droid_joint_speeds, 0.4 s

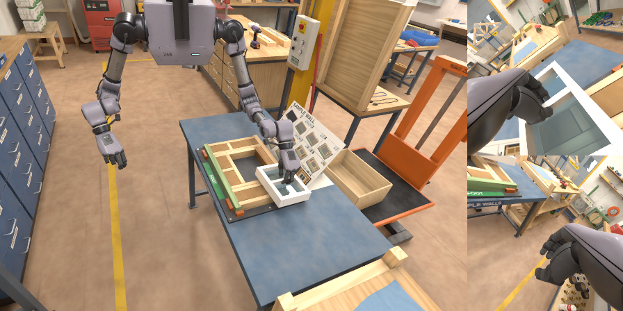R joints -11 24 127 35 -77 -14, 401 -291 161, 0 0 -100, 87 50 0, 29, tips 15 25 124, 22 69 126, 5 68 125, -11 40 66, -27 38 60. L joints 9 17 93 13 -63 12, 543 385 115, 5 -5 -100, -98 -17 -4, 8, tips 15 -36 124, 22 -60 125, 5 -59 125, -12 -43 56, -28 -40 51. Torso joints 615. Base. Camera 1266 -52 894, -74 21 -64, 21 97 8

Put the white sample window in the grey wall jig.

[0.02, -0.01, -0.01, -0.01, -0.01, -0.01, 0.70, 0.000, 0.000, 0.000, 0.000, 0.000, 0.000, 0.000, 0.000, 0.000, 0.000, 0.000, 0.000, 0.000, 0.000, 0.000, 0.01, 0.00, -0.01, 0.00, 0.00, 0.00, 1.00, 0.000, 0.000, 0.000, 0.000, 0.000, 0.000, 0.000, 0.000, 0.000, 0.000, 0.000, 0.000, 0.000, 0.000, 0.000, 0.000, -0.254, -0.122, 0.000]
